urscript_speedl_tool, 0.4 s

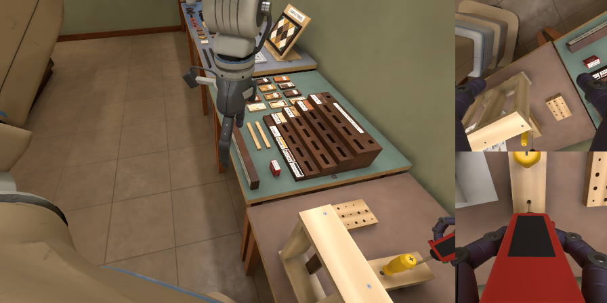R 501 523 169, 0 100 2, -10 -2 100, 34, tips 0 -27 145, 0 24 146. L 10 317 316, 0 100 -1, 26 1 97, 100, tips 0 59 146, 0 -58 146. Base. Camera 739, 0 74 67, 100 0 0

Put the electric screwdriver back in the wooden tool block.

speedl(in_tool([-0.003, -0.001, 0.069, 0.00, 0.00, 0.00]), a=5) # right
rq_move(216) # right
set_thumb([0.000, 0.000, 0.000]) # right
set_index([0.000, 0.000, 0.000]) # right
speedl(in_tool([0.000, 0.000, 0.000, 0.00, 0.00, 0.00]), a=5) # left
rq_move(53) # left
set_thumb([0.000, 0.000, 0.000]) # left
set_index([0.000, 0.000, 0.000]) # left
set_base([0.000, 0.000, 0.000])
